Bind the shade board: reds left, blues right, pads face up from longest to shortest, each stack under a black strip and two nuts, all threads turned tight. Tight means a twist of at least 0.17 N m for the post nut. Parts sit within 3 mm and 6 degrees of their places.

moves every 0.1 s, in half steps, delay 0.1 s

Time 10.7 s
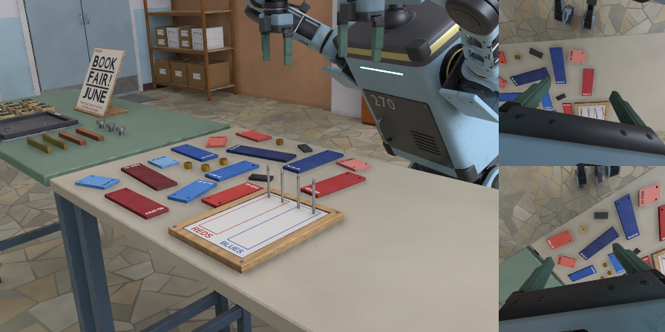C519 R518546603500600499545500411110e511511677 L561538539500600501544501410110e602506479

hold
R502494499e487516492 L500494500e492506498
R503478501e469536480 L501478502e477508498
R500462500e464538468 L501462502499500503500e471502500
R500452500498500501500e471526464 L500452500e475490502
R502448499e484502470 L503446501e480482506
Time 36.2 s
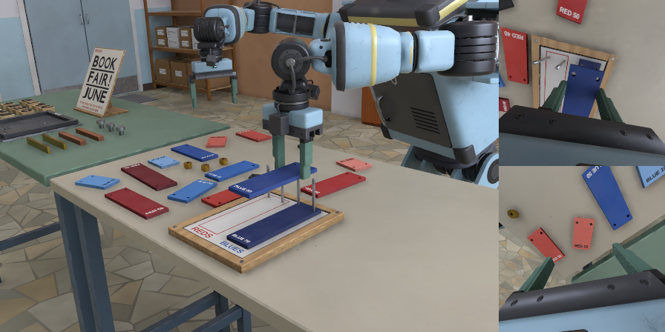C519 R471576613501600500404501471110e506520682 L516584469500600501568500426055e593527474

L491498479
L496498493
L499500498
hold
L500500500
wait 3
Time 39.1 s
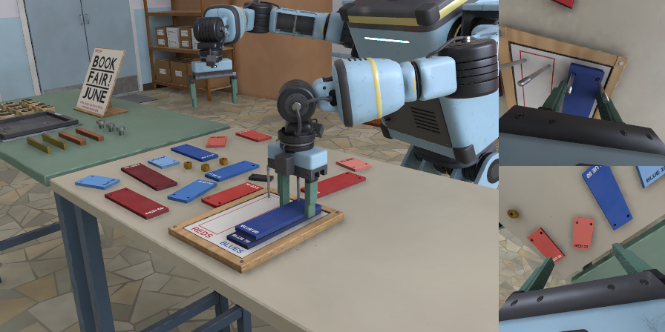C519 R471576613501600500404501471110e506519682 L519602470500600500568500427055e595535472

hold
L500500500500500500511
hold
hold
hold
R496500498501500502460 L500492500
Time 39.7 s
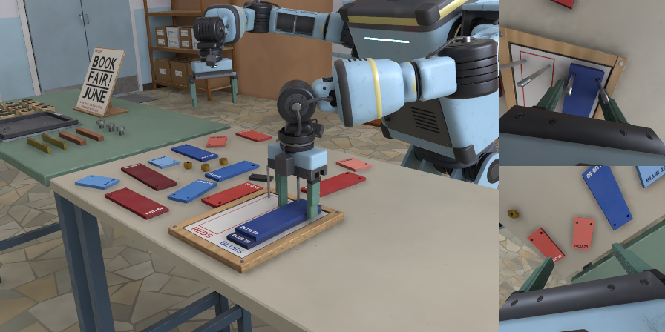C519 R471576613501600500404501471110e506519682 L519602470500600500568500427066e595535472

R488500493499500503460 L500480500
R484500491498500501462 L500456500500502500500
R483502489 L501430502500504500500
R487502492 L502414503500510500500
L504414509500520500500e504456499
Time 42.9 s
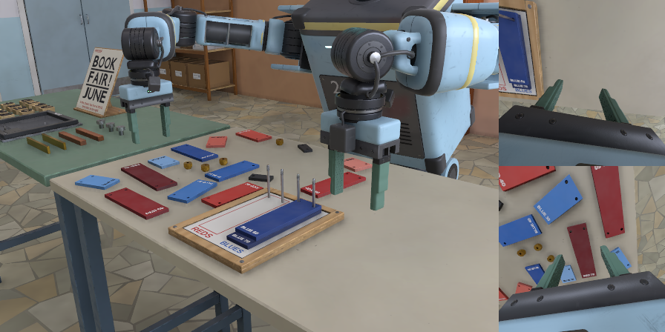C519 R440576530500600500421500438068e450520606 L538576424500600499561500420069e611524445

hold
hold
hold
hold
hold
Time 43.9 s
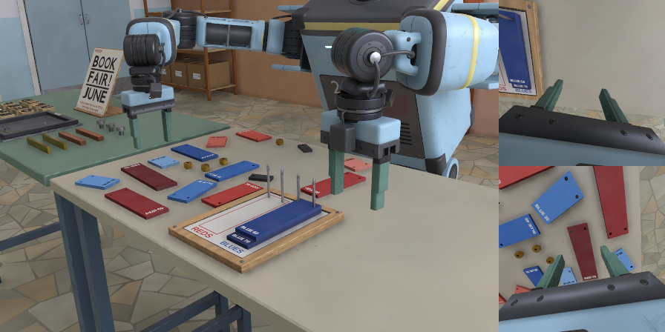C519 R440587531500600500421500439068e450523607 L538576423500600500561500420069e611524445

R499574503
R499550503
R501528502
R500512500
hold
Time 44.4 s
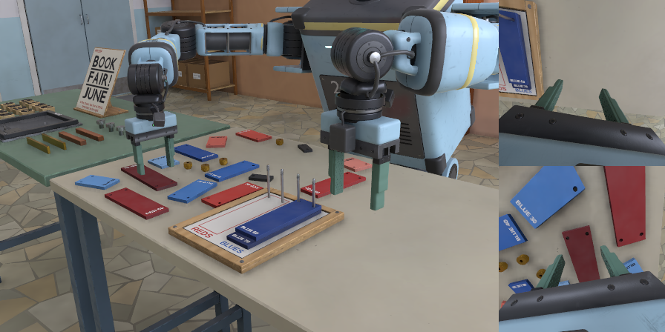C519 R439597531500600500421500439068e449529606 L538576423500600500561500420069e611524445

hold
hold
R502504499
R504510499
R504520499502498499500
R503528501
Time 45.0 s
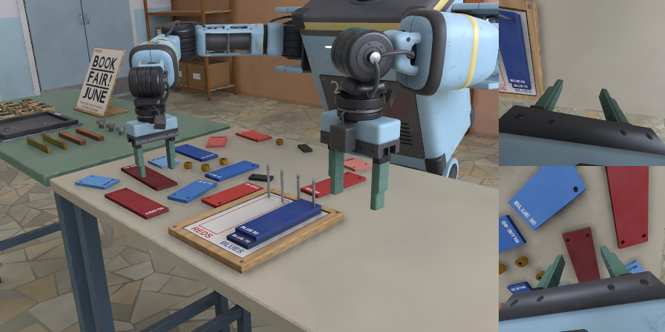C519 R440599531500600500421500439068e449530606 L538576423500600500561500420069e611524445

R500530500
R500528500e501504497
R500518500
R502508499498500501472
R502504499
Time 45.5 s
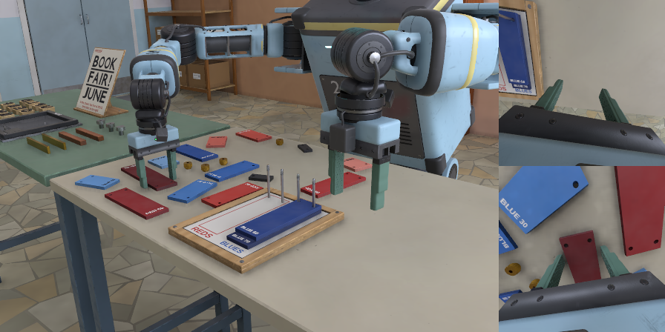C519 R440605531500600500421500439057e449531605 L538576423500600500561500420069e611524445

hold
hold
R498498501
R500482500
R503462498500496500500
R518434483500484500500
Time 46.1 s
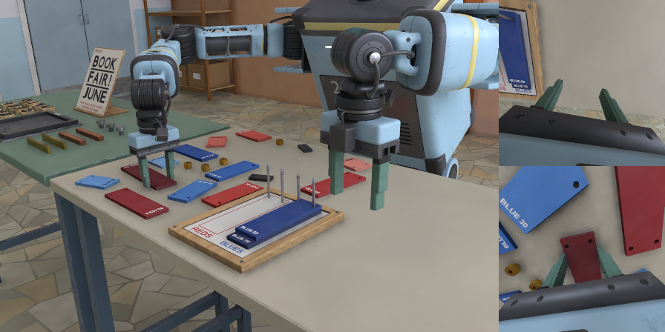C519 R440603531500600500421500438055e449530605 L538576423500600500561500420069e611524445

R538418467502470499500
R564424448502452499500
R581442434500438500500
R590460426500430500500e518478426
R593474423500426500500e524482417
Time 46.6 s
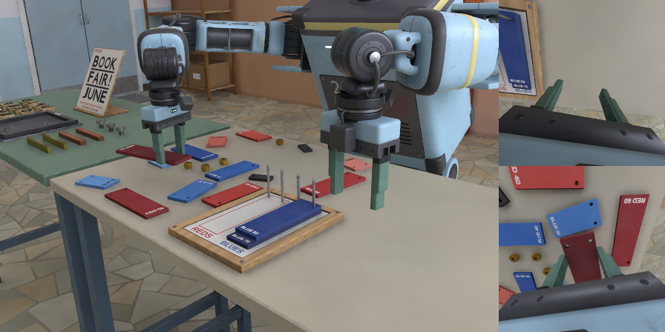C519 R458584516500600500460500408055e452523592 L538577423500600500561500420069e611524445

R595484422502424499500e530488412
R596490421500424500500
R596496421499424498500
R595498422499426498500
R591500427500428500500
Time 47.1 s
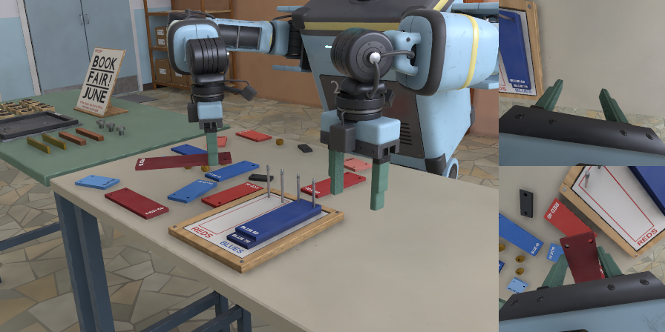C519 R485581495501600500531500405055e463522568 L538577423500600500561500420069e611524445

R583500433500434500500
R564500448500450500500
R543500467498466501500
R522498483497480499500
R509498492
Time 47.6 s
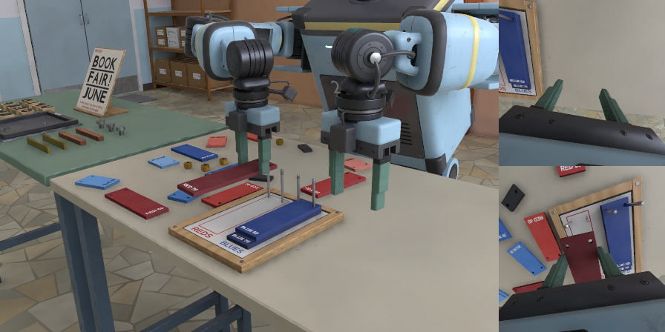C519 R500581482500600500568500426055e473524554 L538576423500600500561500420069e611524445

hold
R500500500500500500500
R500500500
hold
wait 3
R504500507
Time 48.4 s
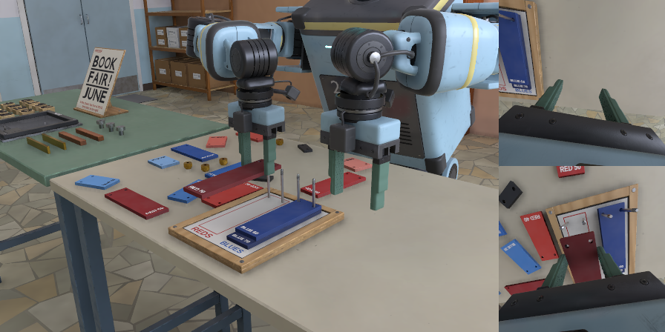C519 R500581482500600500568500427055e474524554 L538576423500600500561500420069e611524445

R512502514
R514502517
R515502519500498500500
R514502517
R511502512e496494505
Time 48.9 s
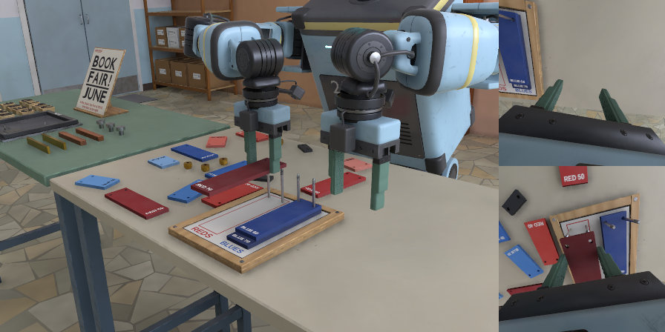C519 R504582487500600500569500427055e472524556 L538576423500600500561500420069e611524445

R506502508e498492504
R502504503
R501504502
R500506500
R500508500
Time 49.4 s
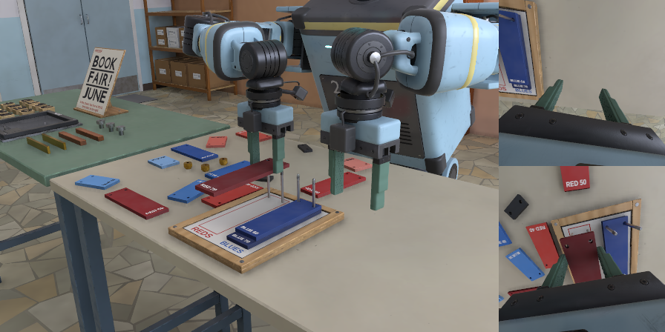C519 R505583488500600500569500427055e471523557 L538576423500600500561500420069e611524445

R500514500
R500524500
R500534500
R500546500
R500554500
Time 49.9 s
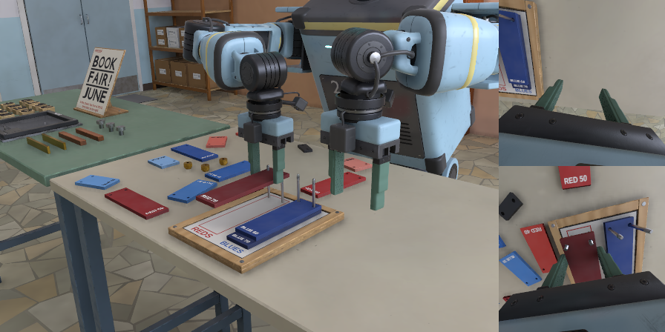C519 R505591488500600500569500427055e471527556 L538576423500600500561500420069e611524445

R501554502
R501548502
R500532500
R500518500
hold
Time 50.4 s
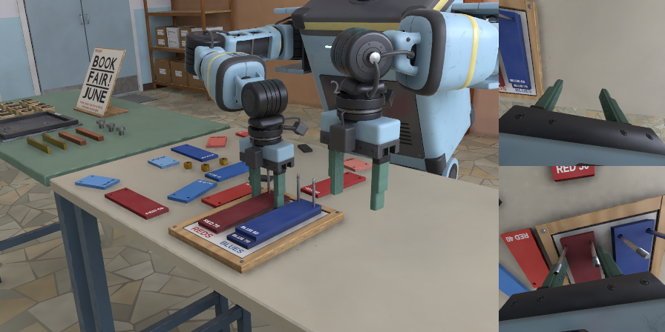C519 R505602488500600499568500427055e471533556 L538576423500600500561500420069e611524445

hold
R500502500
hold
R500502500502500499511
hold
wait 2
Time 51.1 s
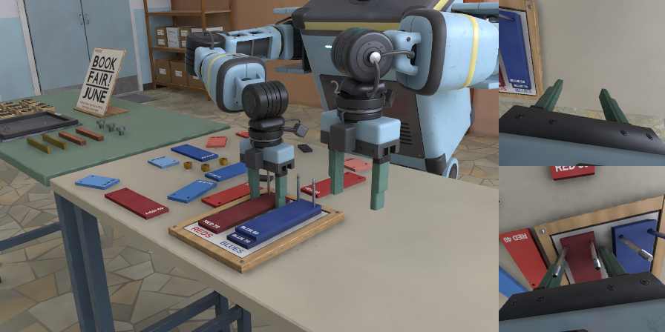C519 R505602488500600500569500427066e471533556 L538576423500600500561500420069e611524445

R500498500
R500486500
R494472502500504500500
R470466508500516500500
R442468517500532500500
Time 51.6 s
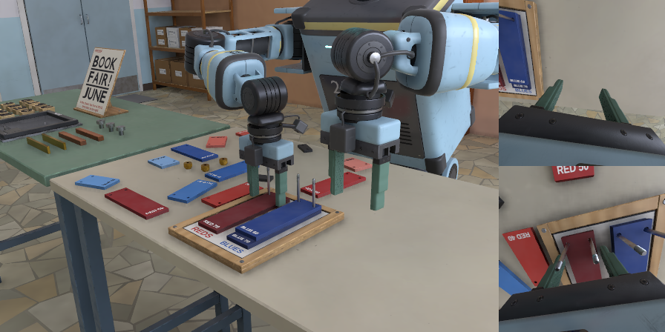C519 R504598488500600500567500425066e470531557 L538576423500600500561500420069e611524445

R414474526500546500500
R396482531500556500500
R387488532501562502500e465486552
R387494532501564502503e470488549
R385498533500564500500
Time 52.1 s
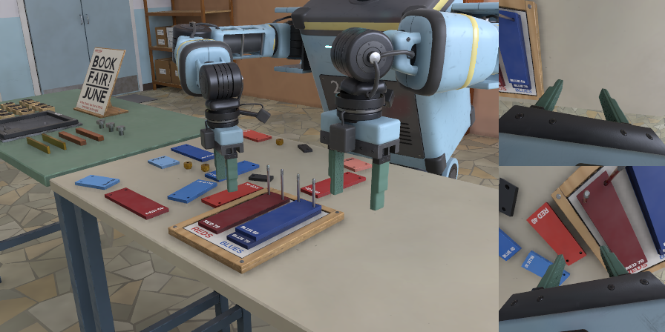C519 R474593496500600500517500401067e460527571 L538576423500600500561500420069e611524445

R385500533500562500500
R387500532499562503500
R386504535499564503500
R388506534501562502500
R390508533501560502500
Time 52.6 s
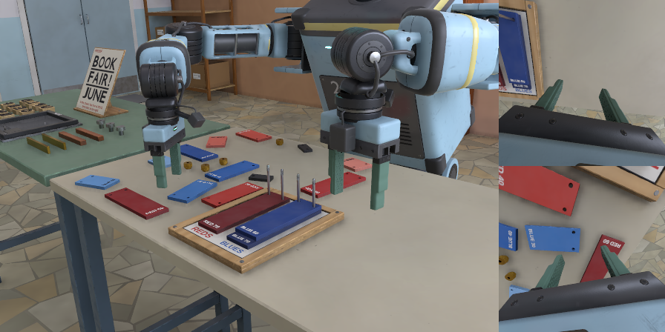C519 R443593506500600500457500409069e455529581 L538576423500600500561500420069e611524445

R397514530501556502500
R412520527500548500500
R443522516498532501500
R471522507499516503500
R489516502501506502500
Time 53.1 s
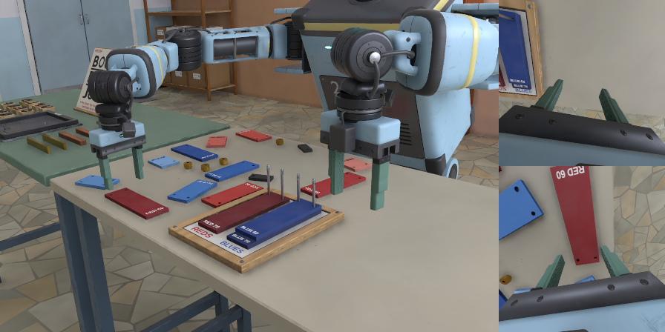C519 R423598511500600500427500432069e455534580 L538576423500600500561500420069e611524445

R497510499
hold
hold
hold
R500508500
R500518500
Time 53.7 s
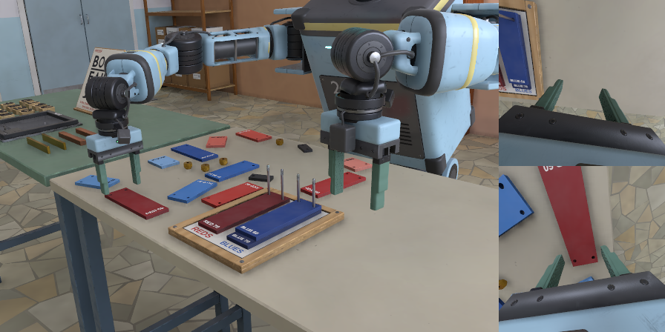C519 R423600511500600500427500432069e456535580 L538576423500600500561500420069e611524445

R500524500
R499522498
R499516498
R502508499498498501471
hold
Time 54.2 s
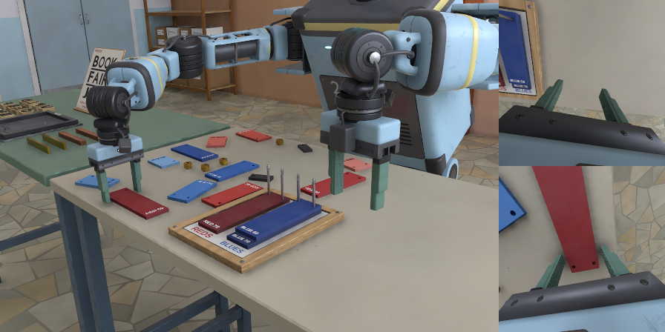C519 R423605511500600500427500432068e456537579 L538576423500600500561500420069e611524445

R498500501500500500500
hold
R500498500
R502484499
R503466498500502500500
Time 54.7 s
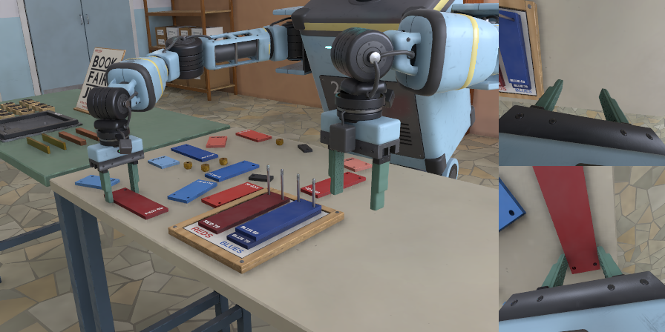C519 R423604511500600500427500431055e456537579 L538577423500600500561500420069e611524445

R519442492500512500500e499462506
R539424486500524500500
R564426474500538500500
R584446468500550500500
R597458462500558500500
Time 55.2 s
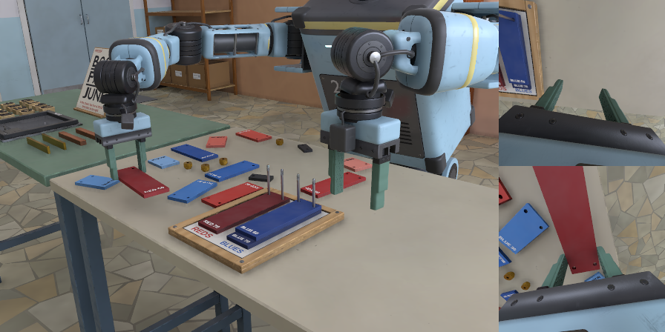C519 R433588507500600500414500450055e456526580 L538577423500600500561500420069e611524445

R603470460500560500500
R606480458498562501500e517474472
R606488460497564499500
R608492459499564498500
R606496458500564500500
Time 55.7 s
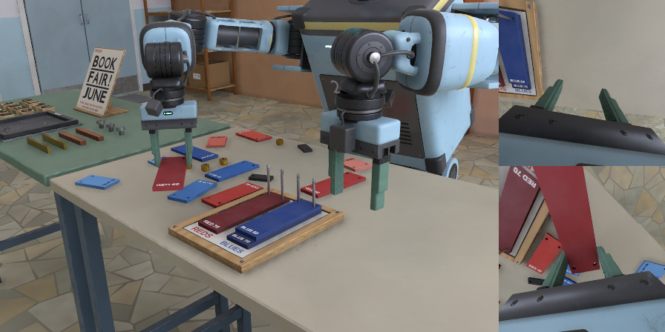C519 R462582496500600500400500505055e461520572 L538576423500600500561500420069e611524445

R606498458498564501500
R606500460497564499500
R598498463497560499500
R588498465500552500500e543486452
R565500476500540500500
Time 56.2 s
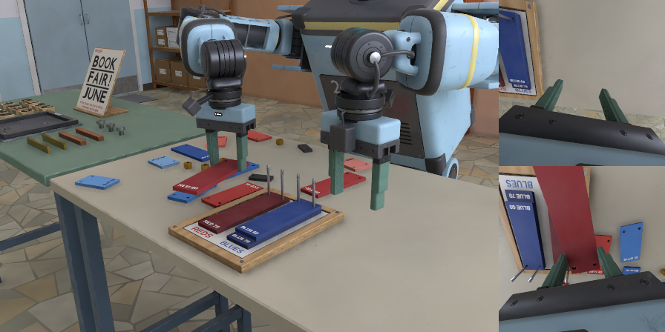C519 R490581486500600500420500560055e471517558 L538576423500600500561500420069e611524445

R542500484500526500500
R522498490499514498500
R509500496500506500500
hold
hold
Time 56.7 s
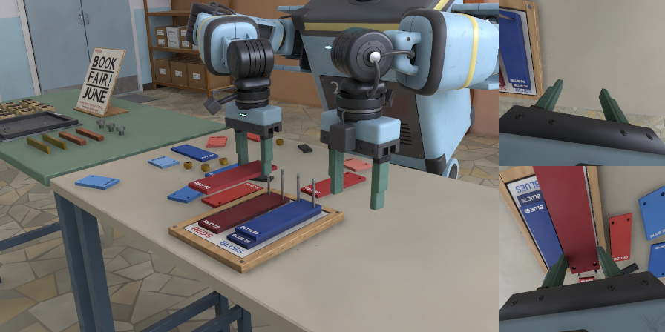C519 R499582482500600500432500573055e475517554 L538576423500600500561500420069e611524445

hold
hold
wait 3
R507500507
R514500514
R519500518
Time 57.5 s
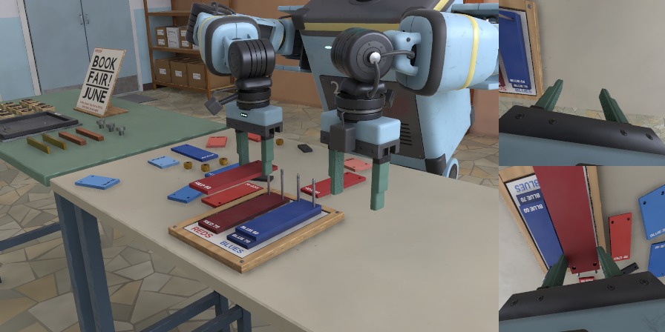C519 R500582483500600500432500573055e474516555 L538576423500600500561500420069e611524445

R521502520
R518502517
R513502513
R510502508
R505502504
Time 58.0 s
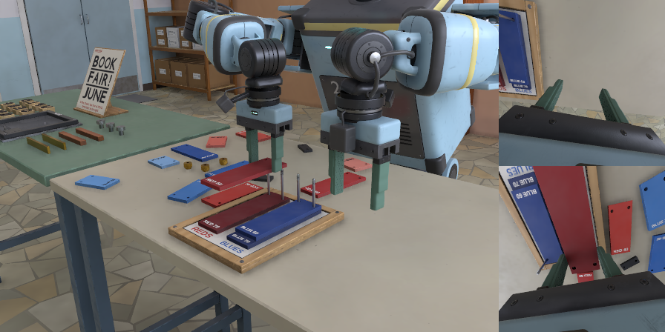C519 R505582488500600500431500573055e473516556 L538576423500600500561500420069e611524445

R503504501
R500506500
R500508500
R500512500
R501522502
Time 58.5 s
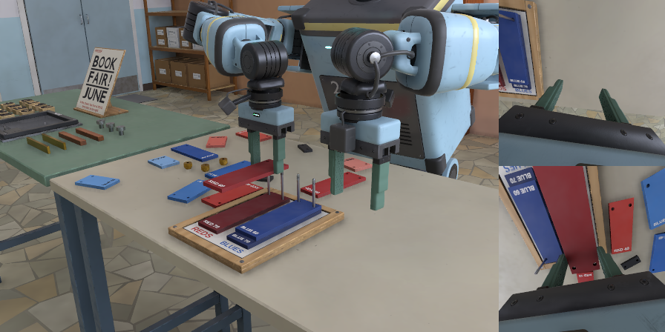C519 R505583488500600500431500573055e473516556 L538576423500600500561500420069e611524445

R501538502
R501556502
R501562502
R501570502
R499572503
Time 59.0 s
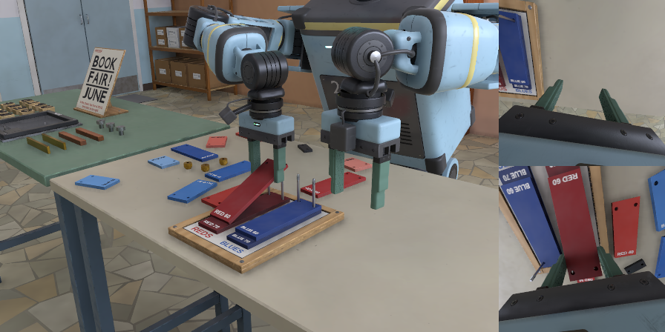C519 R505590488500600499432501573056e473521556 L538576423500600499561500420069e611524445

R499566503
R499554506
R498542504
hold
hold
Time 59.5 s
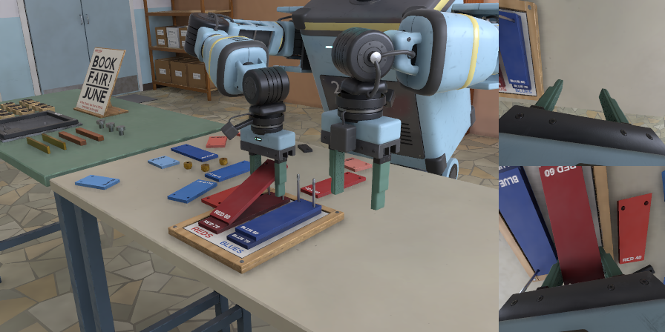C519 R505595488500600500432500573056e473523555 L538576423500600500561500420069e611524445

hold
R499528503
R499520503
R499514503
R498506501
R498504501
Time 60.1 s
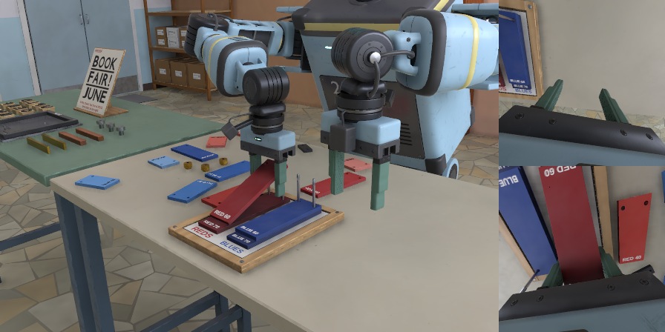C519 R505595488500600500432500573055e473523555 L538576423500600500561500420069e611524445

R500502500
R500502500500500500500
R500502500500500500510
R498502501500500500509
hold
R500500500
hold
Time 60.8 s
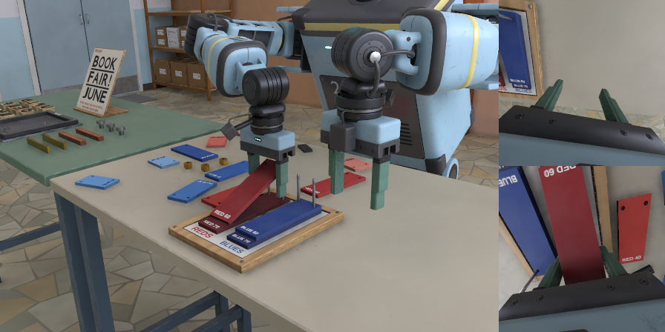C519 R505595488500600500432500573064e473523555 L538576423500600500561500420069e611524445

hold
R500494500506500494500
R500486500513500487500
R499482503518500481500
R499478503522500478500
R501474502522498476500
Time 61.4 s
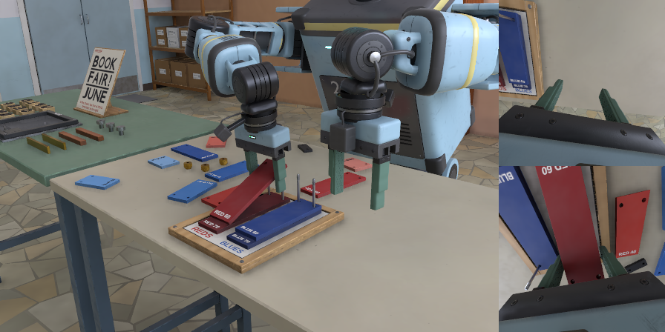C519 R505590488515598514431500573064e474525553 L538576423500600500561500420069e611524445

R501474502522498476500
R499478503518500481500
R500482500514500486500
R500490500509500492500
R500496500504500495500
